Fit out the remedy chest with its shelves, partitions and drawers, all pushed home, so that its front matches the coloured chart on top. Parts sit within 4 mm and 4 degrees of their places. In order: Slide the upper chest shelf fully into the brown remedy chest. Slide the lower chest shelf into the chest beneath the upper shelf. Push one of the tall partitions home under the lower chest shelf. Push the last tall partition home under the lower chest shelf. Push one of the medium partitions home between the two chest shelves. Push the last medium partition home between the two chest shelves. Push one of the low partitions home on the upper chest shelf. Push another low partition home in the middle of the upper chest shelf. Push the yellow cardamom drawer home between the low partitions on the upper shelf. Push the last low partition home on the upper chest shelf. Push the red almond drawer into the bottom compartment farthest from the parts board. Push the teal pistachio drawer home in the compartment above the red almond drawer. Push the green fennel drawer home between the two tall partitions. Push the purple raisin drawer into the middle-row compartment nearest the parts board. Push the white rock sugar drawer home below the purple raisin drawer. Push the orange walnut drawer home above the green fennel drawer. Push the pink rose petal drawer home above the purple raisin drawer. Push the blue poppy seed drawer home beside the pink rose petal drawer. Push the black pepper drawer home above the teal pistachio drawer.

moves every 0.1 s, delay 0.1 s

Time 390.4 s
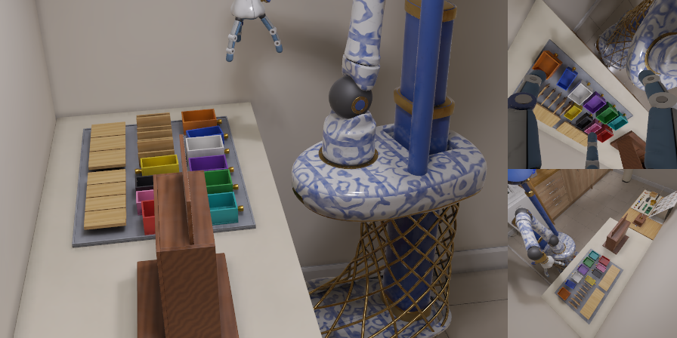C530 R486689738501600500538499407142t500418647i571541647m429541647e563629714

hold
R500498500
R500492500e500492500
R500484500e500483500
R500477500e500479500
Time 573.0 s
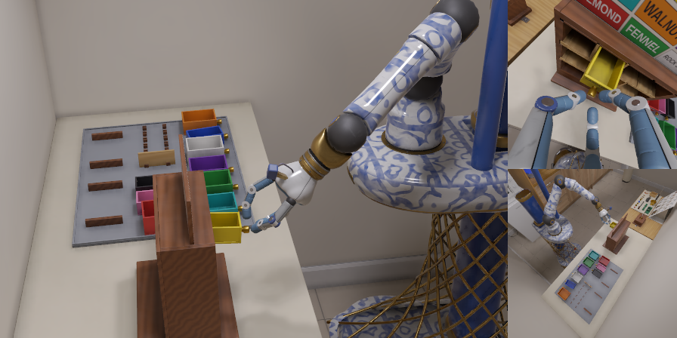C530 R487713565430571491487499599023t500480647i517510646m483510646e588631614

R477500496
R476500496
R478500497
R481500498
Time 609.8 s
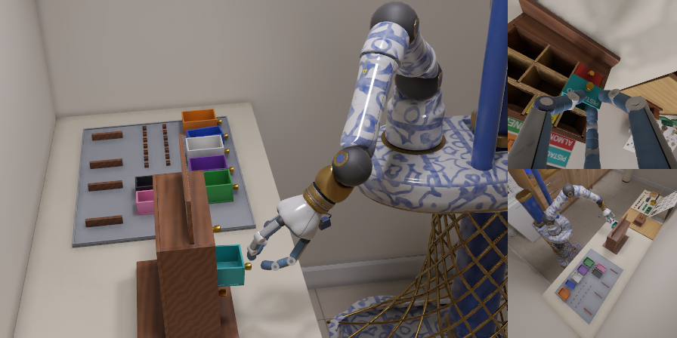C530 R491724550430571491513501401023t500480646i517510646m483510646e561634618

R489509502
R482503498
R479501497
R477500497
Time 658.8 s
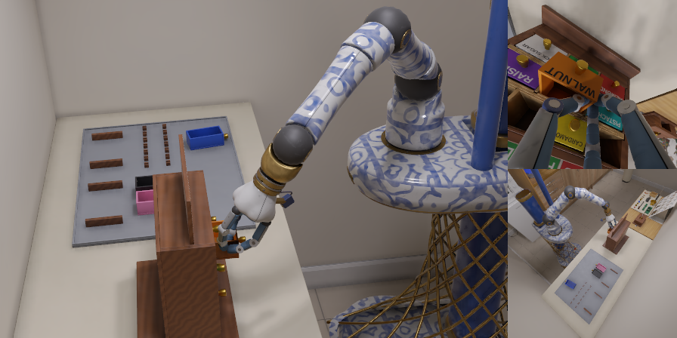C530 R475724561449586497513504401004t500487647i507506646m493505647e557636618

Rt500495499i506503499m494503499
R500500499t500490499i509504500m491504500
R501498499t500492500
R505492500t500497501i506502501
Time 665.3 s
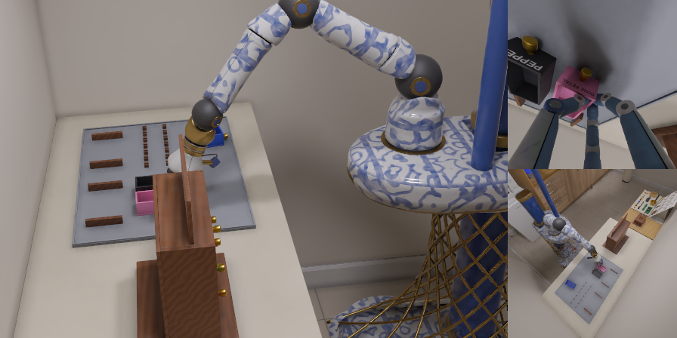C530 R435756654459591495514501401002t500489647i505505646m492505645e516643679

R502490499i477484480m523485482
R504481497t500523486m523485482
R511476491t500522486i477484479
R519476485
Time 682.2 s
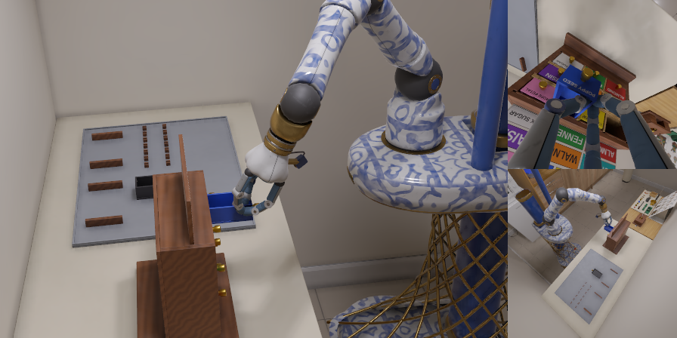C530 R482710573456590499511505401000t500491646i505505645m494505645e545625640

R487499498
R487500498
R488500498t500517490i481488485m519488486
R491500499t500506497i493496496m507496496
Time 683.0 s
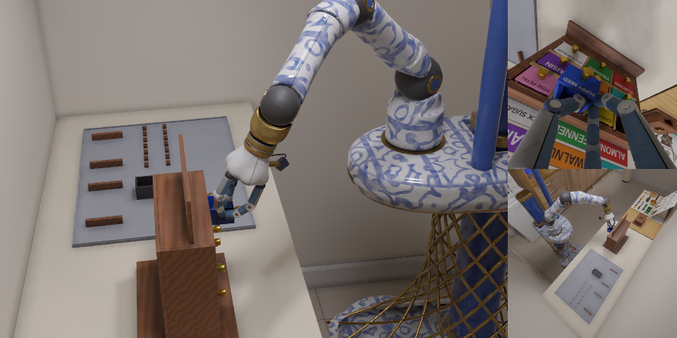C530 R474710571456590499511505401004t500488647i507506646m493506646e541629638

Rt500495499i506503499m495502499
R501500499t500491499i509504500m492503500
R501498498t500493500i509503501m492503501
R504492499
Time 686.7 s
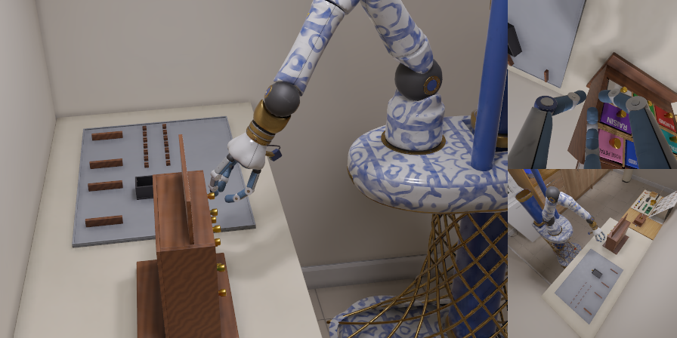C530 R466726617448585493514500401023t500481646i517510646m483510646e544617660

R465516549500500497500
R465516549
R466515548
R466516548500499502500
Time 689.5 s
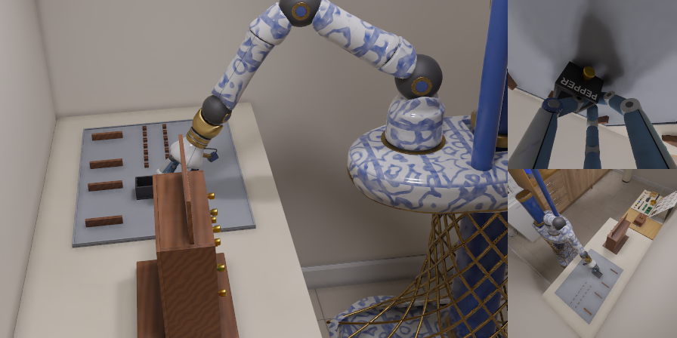C530 R430757672444582493514500401008t500488647i510506647m489506647e516642679

Ri495497500m500499500
Ri494496499
Rt500511495i490494493m510494494
Rt500520490i482489485m520488486
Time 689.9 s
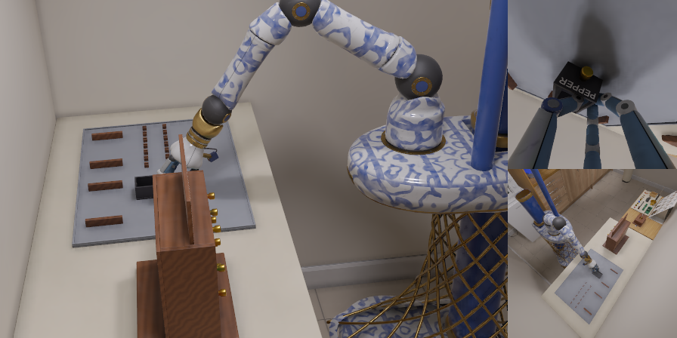C530 R430757672444582493514500401005t500486647i506504648m491505647e516642679

R501498500t500525485i476485478m527485479
R502489499t500522487
R505480496i477484480m524485480
R512478490i476485479
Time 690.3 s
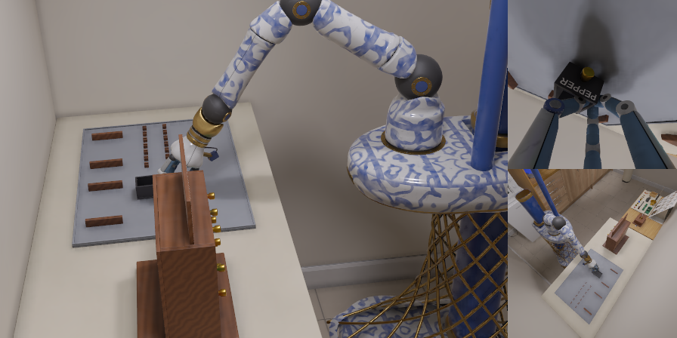C530 R431754671444582493514500401000t500490646i505504646m494504645e519639680

R521481482
R532484473
R539485467
R544485463
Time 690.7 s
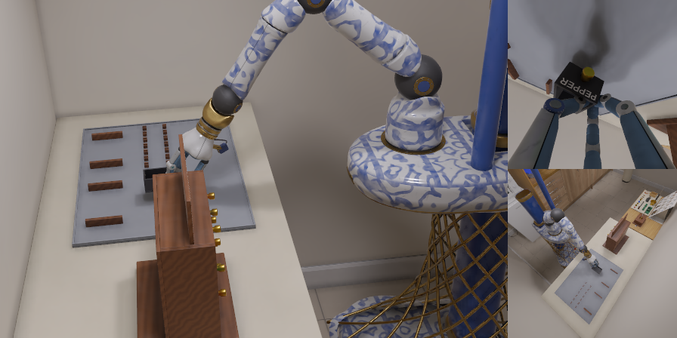C530 R442746662444582492514500401000t500490646i504504646m494504645e528629664

R546485460
R545485457500501500500
R544485456
R543484454
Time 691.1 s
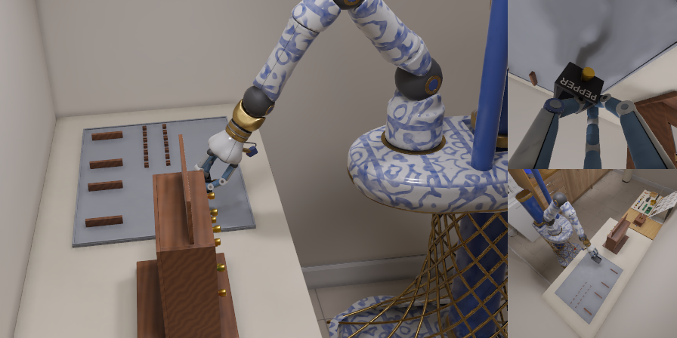C530 R461739643443582492513500401000t500490646i504504646m494504645e546621645

R541484453501500500500
R539485452
R537485451
R535484449
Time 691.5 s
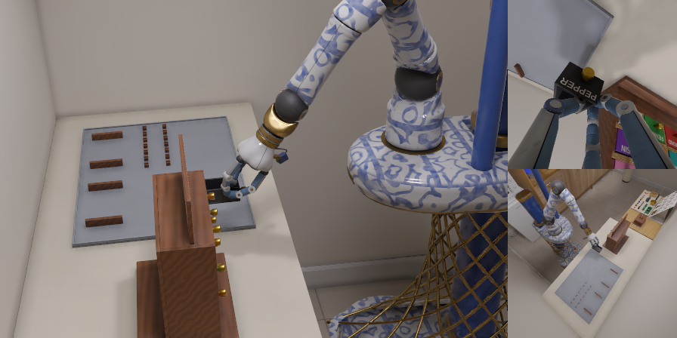C530 R476733624443582493513500401000t500490646i504504646m494504645e562618637

R534484447500500501500
R532484446
R530484445
R527485445
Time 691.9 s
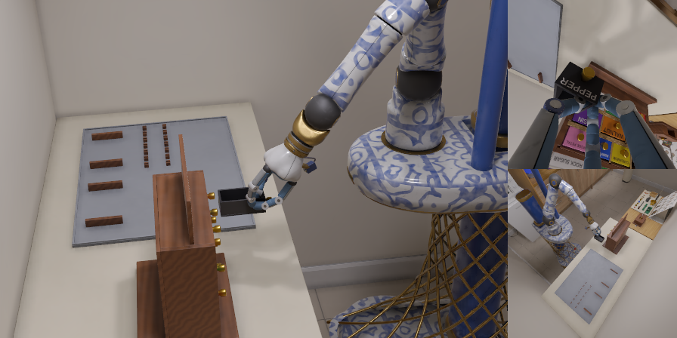C530 R492725598442581493513500401000t500490646i504504646m494504645e583619628

R526485444
R524485443
R521484443
R518485444499500500500
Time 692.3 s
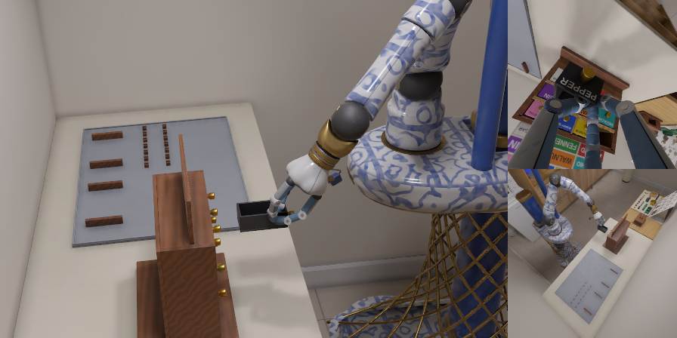C530 R502718572442581493512501401000t500490646i504504646m494504645e588624622

R513487448
R501488452500500501500
R489490458
R479493469499500500500
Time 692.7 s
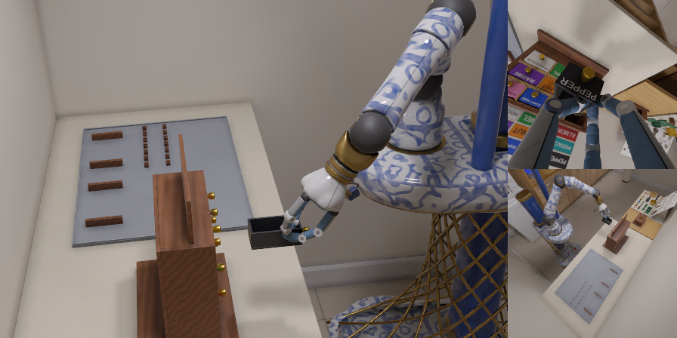C530 R504712550442581494512501401000t500490646i504504646m494504645e585633613

R473495480
R473497489
R477499494
R487499497
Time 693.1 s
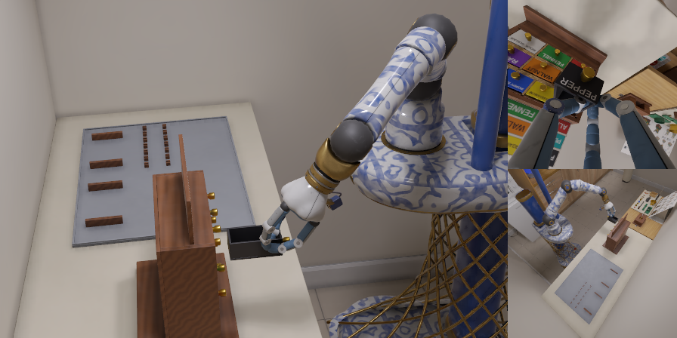C530 R495711542442581494511501401000t500490646i504504646m494504645e577638609

R496499500
hold
hold
hold
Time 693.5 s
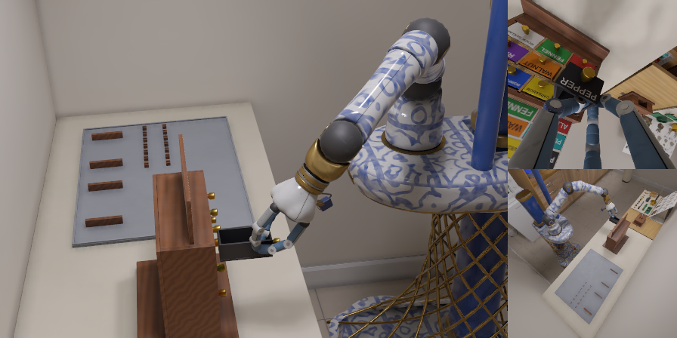C530 R491710542442581493512500401000t500490646i504504646m494504645e575639609

R498500500501499501500
R497501500503498502500
R496501500
R495500500
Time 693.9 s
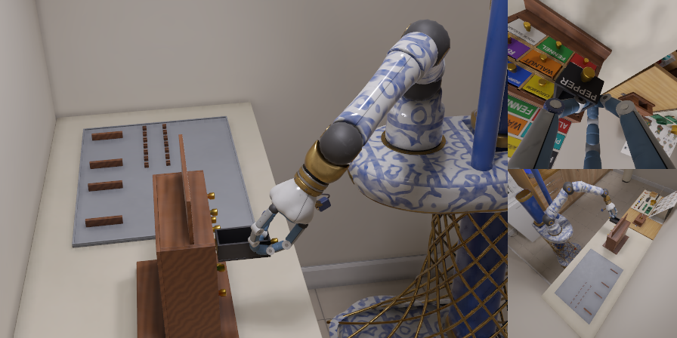C530 R490711541441580494513503401000t500490646i504504646m494504645e574640608

R494500500
R494500499
R495499499
R495499500
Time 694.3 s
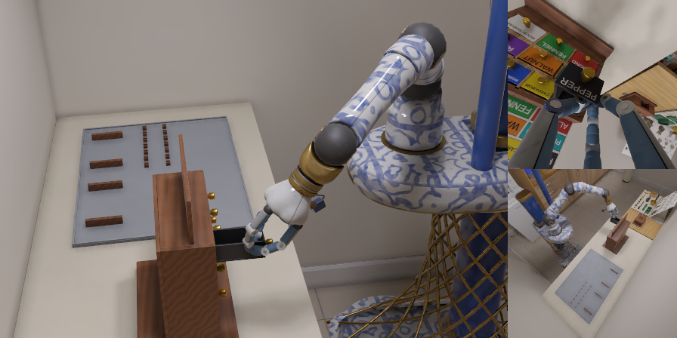C530 R488711541441580494513503401000t500490646i504504646m494504645e572641608

hold
R499500500
hold
hold
R493500499
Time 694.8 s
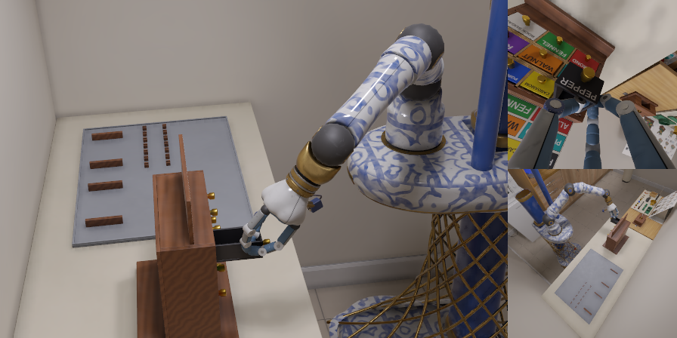C530 R487711541441580494513503401000t500490646i504504646m494504645e572642608

R487500498
R484500498501499500500
R485499498t500516491i482488485m518489486
R489500498t500506497i493496496m507496496
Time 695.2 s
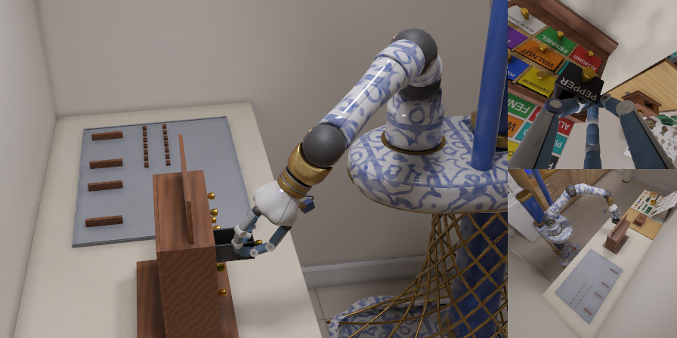C530 R481711540441581495514504401000t500490646i504504646m494504645e566645607

R493500499t500499500i501500500m499500500
R496499499t500499500i501501500m499500500
R497499500t500498500i501501500m499500500
Rt500498499i502501499m498501499
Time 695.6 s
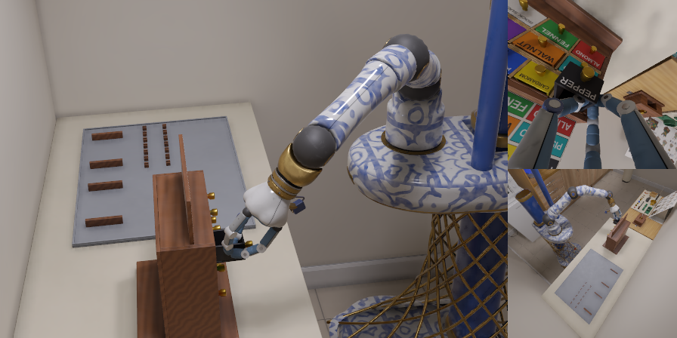C530 R479711540441581495514504401004t500488647i506506646m492506646e565647607

R500500500t500495500i506503500m495502500
R501499499t500492499i509504500m492504500
R502498498t500494500i509503501m493503501
R506492500t500497500m495502501
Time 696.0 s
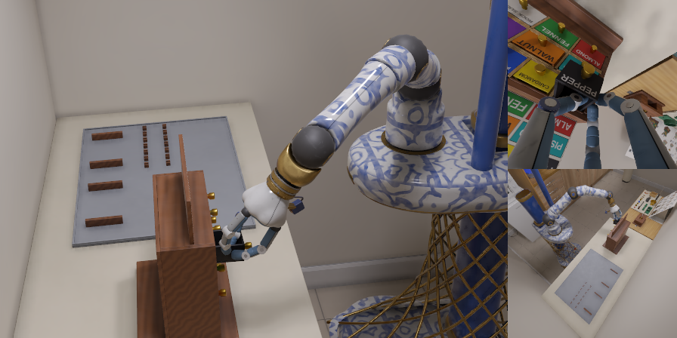C530 R478711540441580495514504401016t500482646i512509646m487508645e564647607

R511487502m497501501
R516489507499500503500
R520494512498500506500
R523500517497500508500
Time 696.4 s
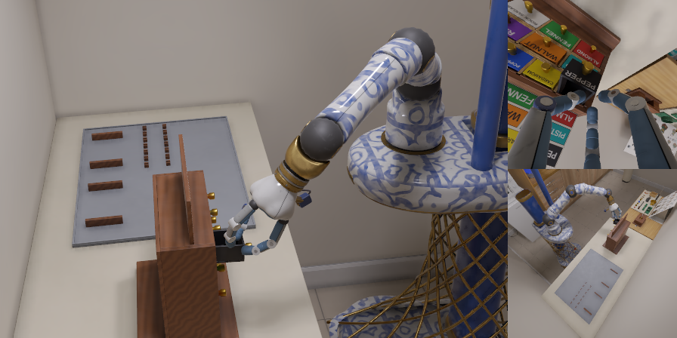C530 R484707541438578493514503401023t500480646i517510647m483510646e573640609

R522506519496500508500
R515512515497500506500
R506516510499500504500
R495514504
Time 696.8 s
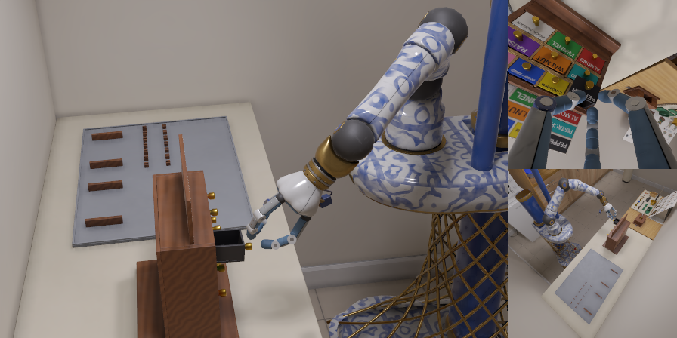C530 R491710548430571489515500401023t500480646i517510647m483510646e585636611

R487508500
R480504498
R475501496
R475500496
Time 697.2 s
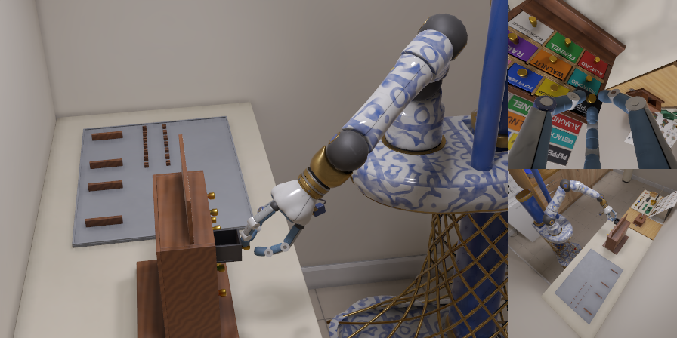C530 R486713548430570490514500401023t500480646i517510647m483510646e582638609

R477499496
R484499497e489507496
R490500499
R495499499
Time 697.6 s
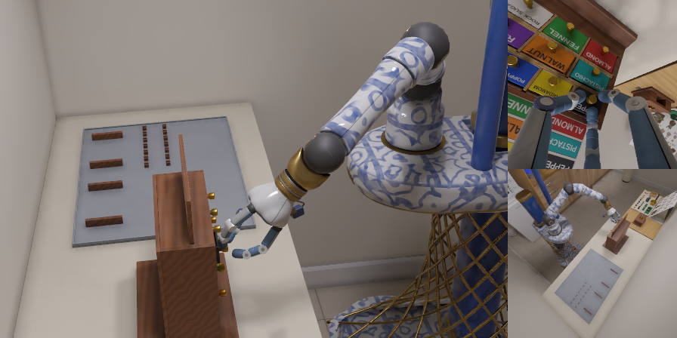C530 R476713547430571490514501401023t500480646i517510647m483510646e574642607

hold
hold
hold
R505500501
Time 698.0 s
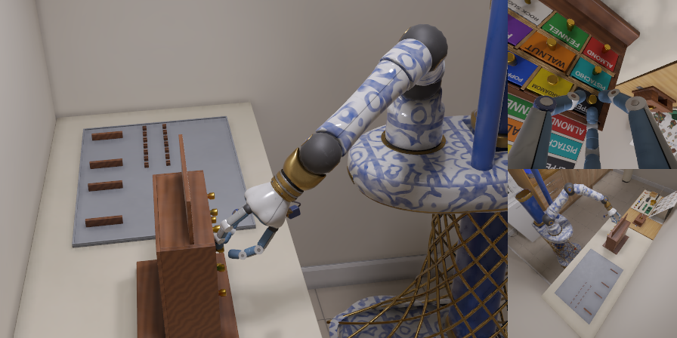C530 R475713547430571490515500401023t500480646i517510647m483510646e573642607

R509500502
R511499502
R511500502
hold
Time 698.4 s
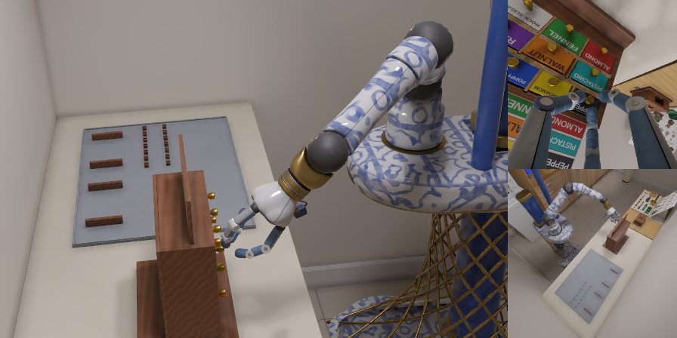C530 R480713547430570490515500401023t500480646i517510647m483510646e577640608

R502500501
hold
hold
R506499501
R510500502
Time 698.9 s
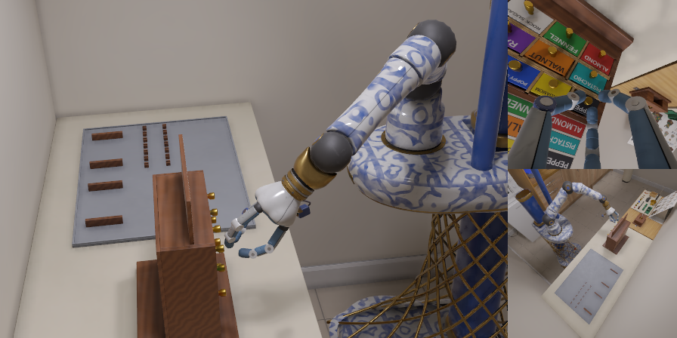C530 R480713547430571490515500401023t500480646i517510647m483510646e578640608

R505499501
R496500500
R489501499
R487500498
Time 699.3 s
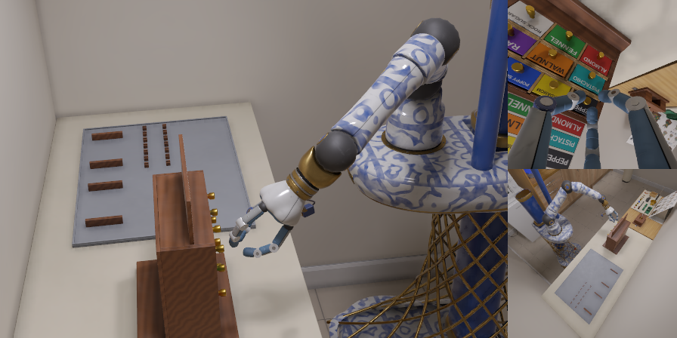C530 R481713548430571490514500401023t500480646i517510647m483510646e578640608

R491499499
hold
R500500500
hold
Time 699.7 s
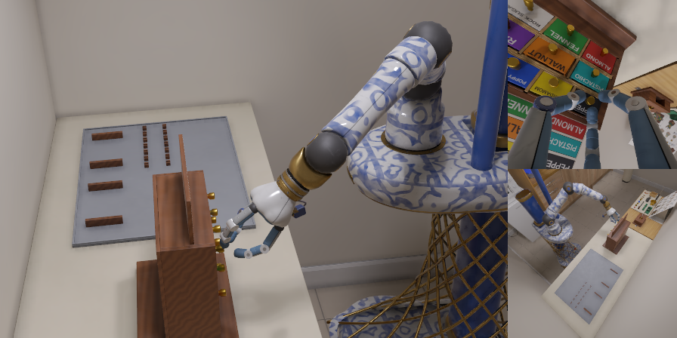C530 R478713547430571490515500401023t500480646i517510647m483510646e576641608

R499500500
R498499499
R496499499
R495500499
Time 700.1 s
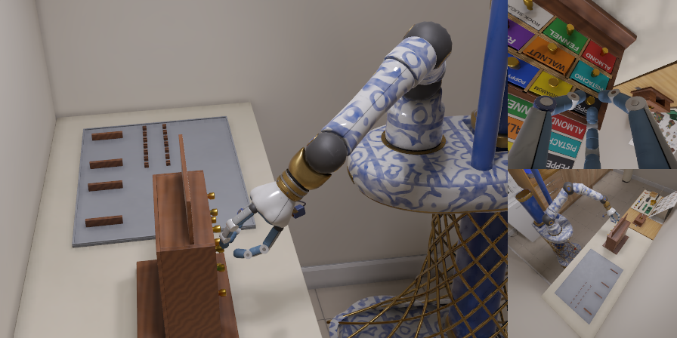C530 R477713547430571490514500401023t500480646i517510647m483510646e575641608

R494500499
R495499499
hold
R499500500
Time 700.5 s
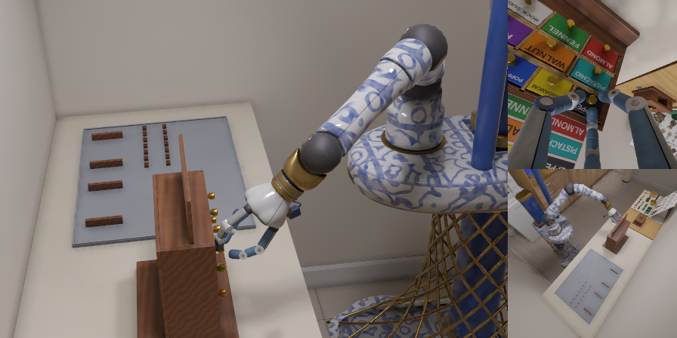C530 R475713547430571490515500401023t500480646i517510647m483510646e573642607

hold
hold
R509499502
R519498504t500497500i503502500m496502500
R528494505t500491500i508505500m492505500
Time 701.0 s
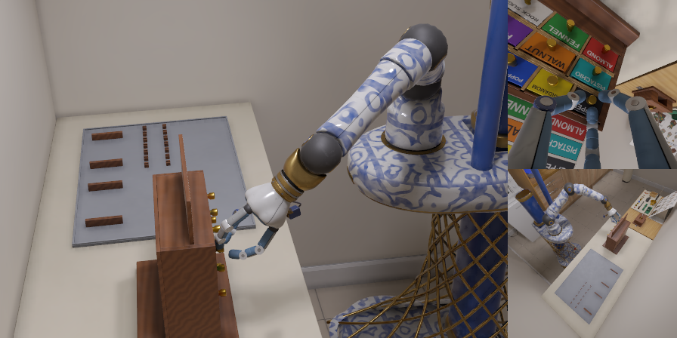C530 R478713547430571490515500401023t500480646i517510647m483510646e576640608

R533491506t500486500i513507500m488507500
R535487506t500483500i515509500m485509500
R534486506t500482500i516509500m484509500
R528488505t500482500i517510500m483510500
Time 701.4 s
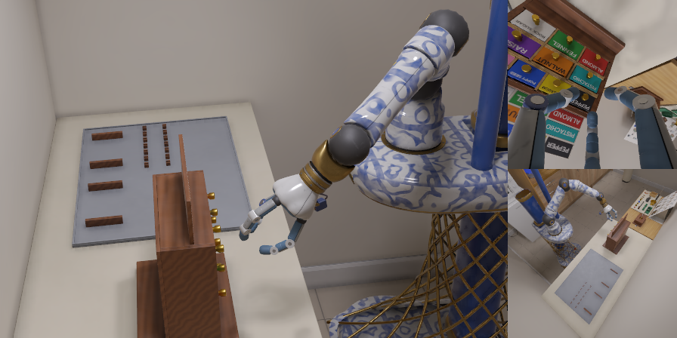C530 R492709549430570489515500401054t500464646i530517647m470517647e588633612

R521492504t500486500i513508500m487508500
R511496502i509505500m491505500
hold
hold
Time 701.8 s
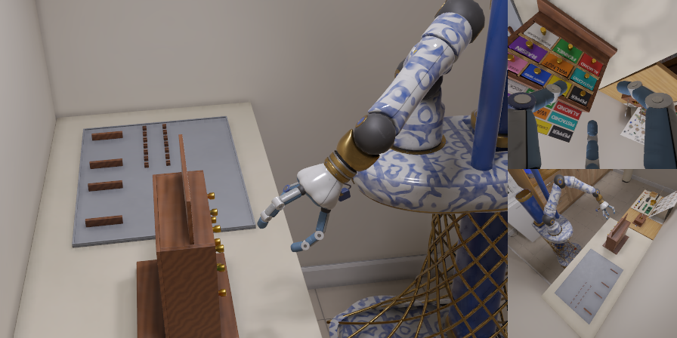C530 R500706550430570490515500401087t500448646i544526647m456526647e592631614

hold
hold
hold
hold
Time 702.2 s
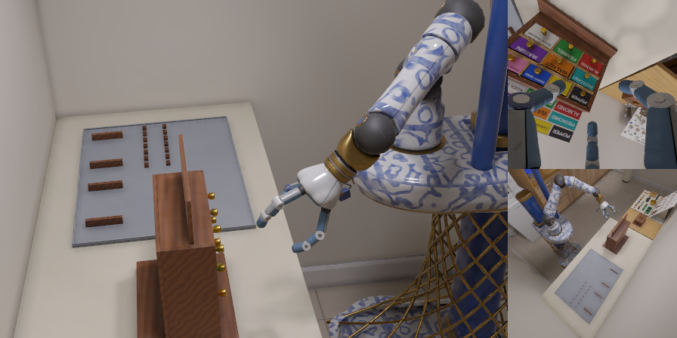C530 R500706550430571490514500401089t500448646i545526647m455526647e592631614

hold
hold
hold
hold
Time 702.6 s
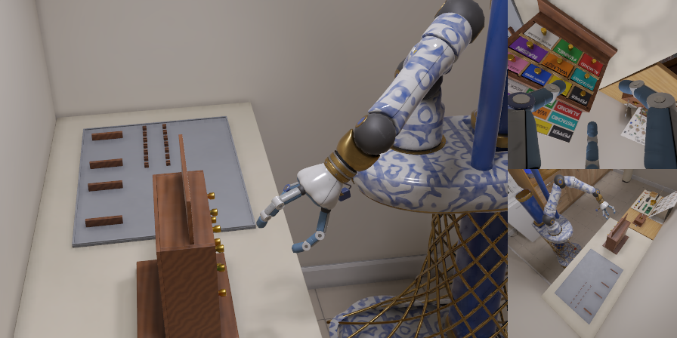C530 R500706550430571490514500401089t500448646i545526647m455526647e592631614

done
